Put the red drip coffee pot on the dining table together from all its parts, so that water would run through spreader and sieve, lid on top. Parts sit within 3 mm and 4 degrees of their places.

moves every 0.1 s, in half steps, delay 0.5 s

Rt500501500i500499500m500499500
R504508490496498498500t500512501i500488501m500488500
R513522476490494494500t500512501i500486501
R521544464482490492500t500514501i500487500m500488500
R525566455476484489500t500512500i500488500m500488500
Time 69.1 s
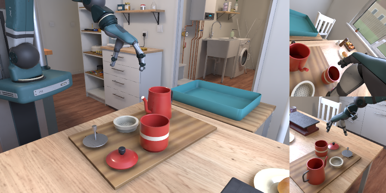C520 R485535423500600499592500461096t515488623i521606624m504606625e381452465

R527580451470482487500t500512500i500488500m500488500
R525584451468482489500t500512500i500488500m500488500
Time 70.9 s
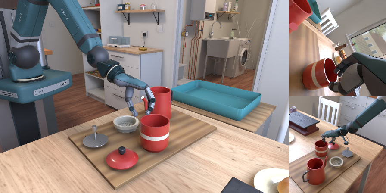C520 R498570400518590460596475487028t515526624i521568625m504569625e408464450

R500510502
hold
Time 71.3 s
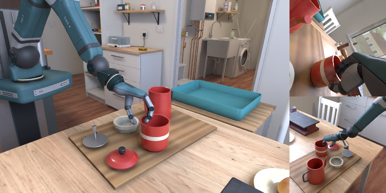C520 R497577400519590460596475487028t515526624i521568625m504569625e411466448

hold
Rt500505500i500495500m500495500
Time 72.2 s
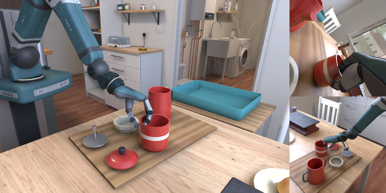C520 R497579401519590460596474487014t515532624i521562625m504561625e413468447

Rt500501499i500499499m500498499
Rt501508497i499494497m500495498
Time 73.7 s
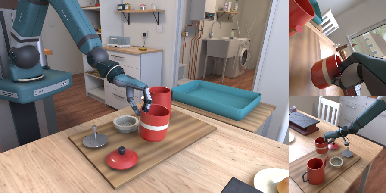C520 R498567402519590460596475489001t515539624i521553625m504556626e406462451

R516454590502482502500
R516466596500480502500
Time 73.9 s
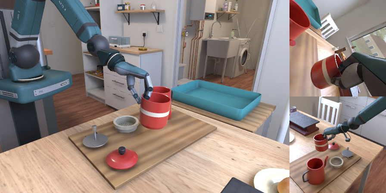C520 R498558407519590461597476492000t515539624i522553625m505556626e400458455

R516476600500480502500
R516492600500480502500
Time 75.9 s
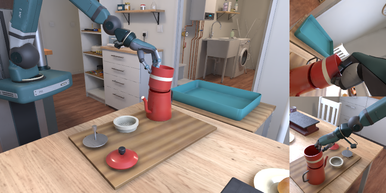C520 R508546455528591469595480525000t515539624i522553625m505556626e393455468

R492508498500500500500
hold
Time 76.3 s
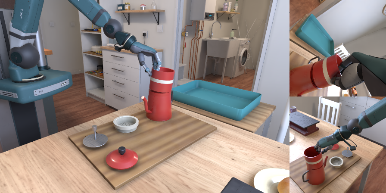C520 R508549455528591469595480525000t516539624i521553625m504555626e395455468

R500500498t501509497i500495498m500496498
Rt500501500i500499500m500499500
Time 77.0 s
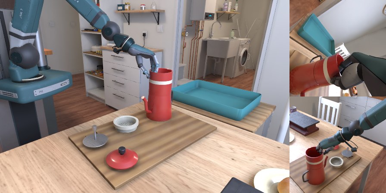C520 R506551454528591469595480525001t516538624i521553625m504555626e395455468

Rm500503500
hold
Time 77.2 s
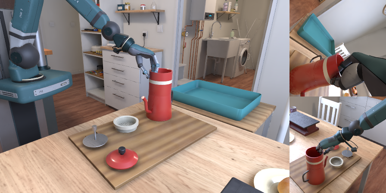C520 R506551454528591469595480525004t516536624i521554625m504556626e395455468

Rt499500500
R500488500
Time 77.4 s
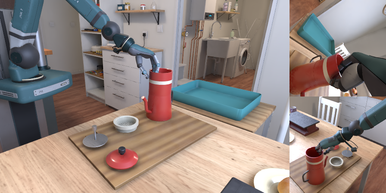C520 R506551454528591469595480525018t516530625i521563626m504563625e395455468

R500470500
R496454496
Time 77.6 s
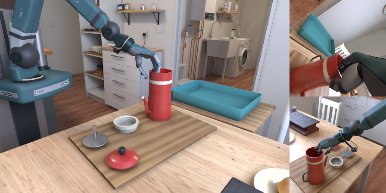C520 R506551454528591469595480525022t516528624i521565625m504566625e395455468

R492446492500502500500
R479462476504508500500t500498500i500503500m500502500
R461494455508516502500
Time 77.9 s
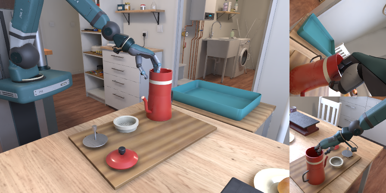C520 R506551454528591469595480525022t515528624i521565625m504566625e395455468

R447520437512524504500
R440534429514528504500
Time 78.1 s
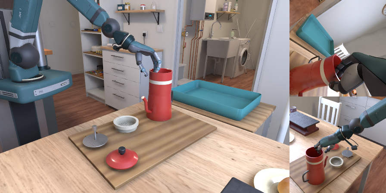C520 R506547454528591469595480525022t515528624i521565625m504566625e393455468

R438542427514532502500
R438546425516532502500
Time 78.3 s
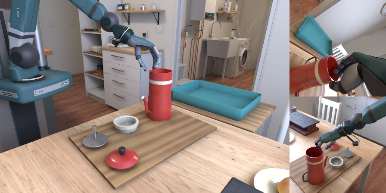C520 R505541453528591469595479524022t515528624i521565625m504566625e389453468

R438546425516534502500
R438548425516534502500
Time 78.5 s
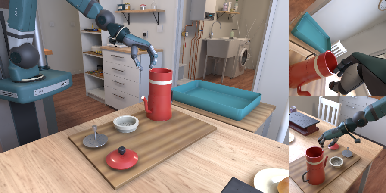C520 R500542448524592471597480516026t515526624i521567625m504567625e386453468

R438548425514534502500
R440548427514534502500
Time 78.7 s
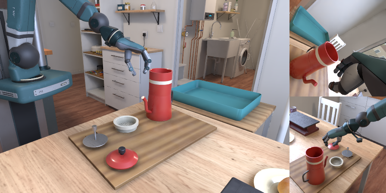C520 R493546440520594473598480504026t515526624i521568625m504568625e383452468

R440548429514534500500
R440548429514534500500
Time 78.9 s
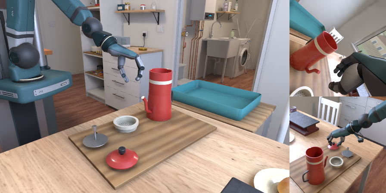C520 R487551433517596477598481491027t515526624i521568625m504568625e383452467

R440548429512534500500
R445546433512532498500
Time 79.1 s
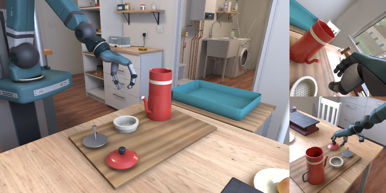C520 R480556426514597481596482477027t515526624i521568625m504568625e383452465

R451540443508528500500
R461530457504518500500
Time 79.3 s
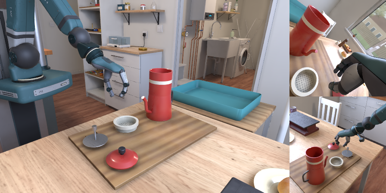C520 R474561419512598485592484464027t515526624i521568625m504568625e383452463

R475518471500510500500
hold
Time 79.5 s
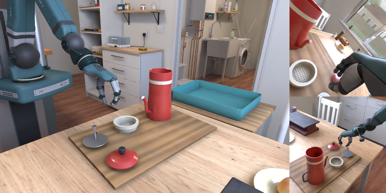C520 R468566412510599489587485452027t515526624i521568625m504568625e385453461

R496502494
hold
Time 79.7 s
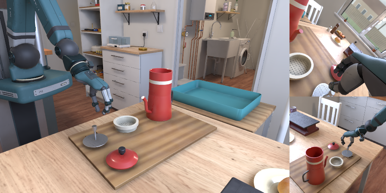C520 R461572405510599492579488440027t515526624i521568625m504568625e388454456

hold
hold
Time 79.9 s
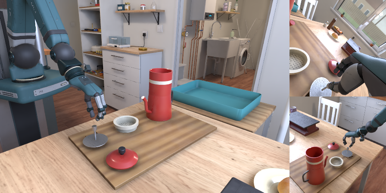C520 R459574402510599493576488437027t515526624i521568625m504568625e388455454

R500518500
R500534500
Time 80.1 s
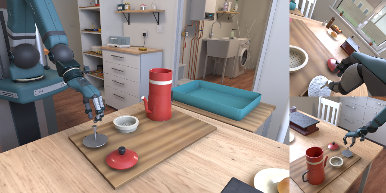C520 R458575401510599492576488437027t515526624i521568625m504568625e389455454

R500540500
R500534500
R498520500
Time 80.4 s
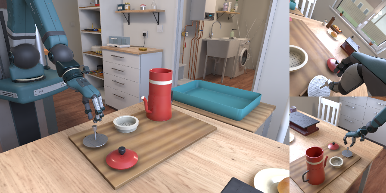C520 R458575401510599492576488437027t515526624i521568625m504568625e389455454

hold
hold
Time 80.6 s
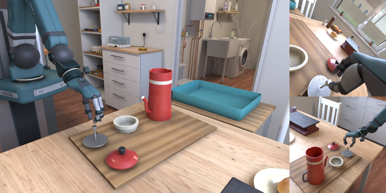C520 R458576401510599492576487437027t515526624i521568625m504568625e390455453

Rt500506500i500495500m500495500
hold
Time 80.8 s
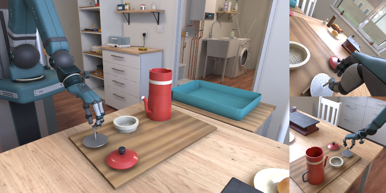C520 R458580401509599492576488437027t515526624i521568625m504568625e393457451

Rt500506500i500495500m500495500
Rt500505500i500495500m500495500
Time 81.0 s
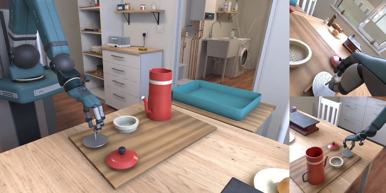C520 R458583401509599492576488437027t515526624i521568625m504568625e395458449

Rt500504500i500495500m500495500
Rt500505500i500495500m500495500
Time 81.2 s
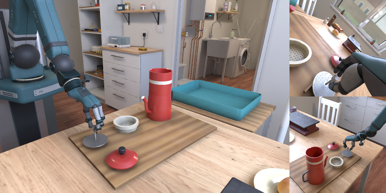C520 R458583401510599492576488437026t515526624i521568625m504567625e395458449

Rt500500499i500498500m500495500
Rt501505498i500497499m500499499
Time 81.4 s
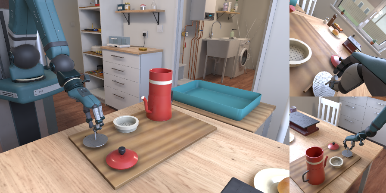C520 R458583401510599492576488437019t515530624i521564625m504564625e395458449

Rt501510496i499494497m500498498
Rt501511497i499495498
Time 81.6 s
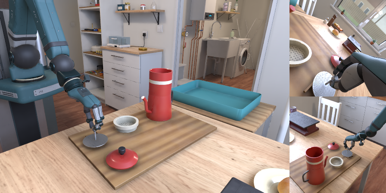C520 R458583401510599492576488437014t515533625i521562625m504562625e395458449

R500498500
R500486500
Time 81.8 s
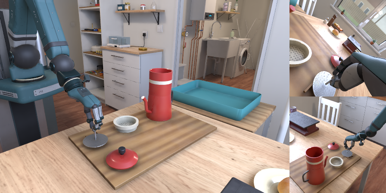C520 R458583401510599492576488437010t515534625i521559626m504559626e395458449

R502468500t500508498i500494498
R504444504
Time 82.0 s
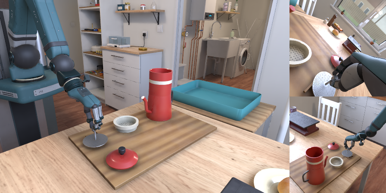C520 R458583401510599492576488437009t515534624i521559626m504558625e395458449

R508426508500498500500
R518412518500494500500t501509497
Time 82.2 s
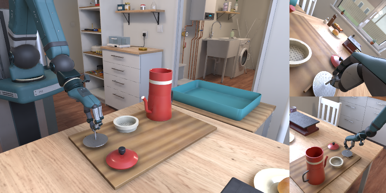C520 R458583401510599492576488437008t515535624i521559625m504558625e395458449

R531404527500490500500i499494498
R539406537500486502500t501510497i499493498m500497499
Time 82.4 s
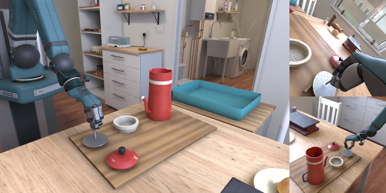C520 R458582401509599492576488437008t515535624i521559625m504558625e394458450

R547412545500484502500t501511496i499492497
R555420553502482500500t501512496m501496498
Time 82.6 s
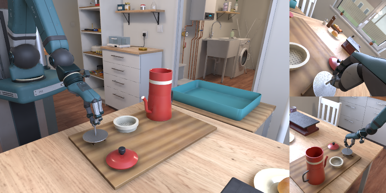C520 R458576401510599492576488437008t515535624i521559625m504559625e390456453

R561426559502482500500
R565432563500480500500
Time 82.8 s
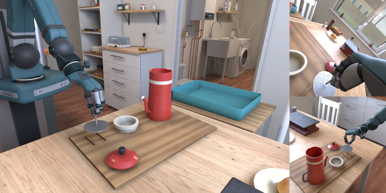C520 R460567403510599492578487438008t515535624i521559625m504559625e384453459

R569440567500480498500
R571446568502480498500
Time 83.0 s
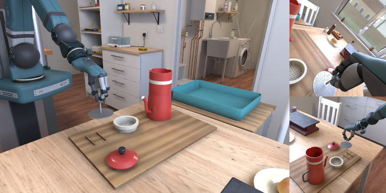C520 R464556407510599493581488442008t515536624i521559625m504559625e378452464

R574452572502480500500
R578458574500478500500
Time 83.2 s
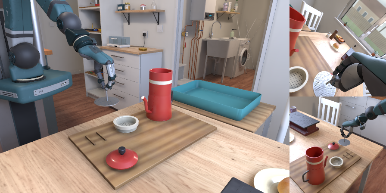C520 R470548412510599493584488448008t515536624i521559625m504558625e375451467

R580464576500478498500
R580474578502480498500
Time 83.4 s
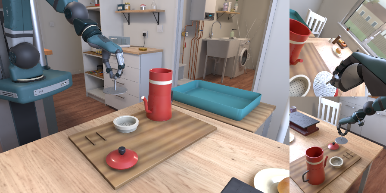C520 R476540418510599494588488454008t515536624i521559625m505558625e374451468

R580482580502482500500
R580496578502482500500
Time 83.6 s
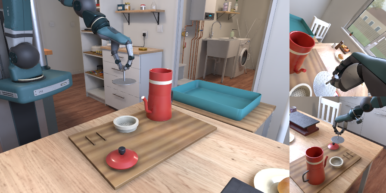C520 R484534425511599495591488461008t515536624i521559625m505558625e375451468

R574508574500484498500
R557516557500488498500
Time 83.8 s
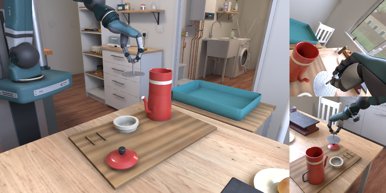C520 R492529433511599496594488468008t515536624i521559625m505558625e379451467

R537516539500492498500
R518512522
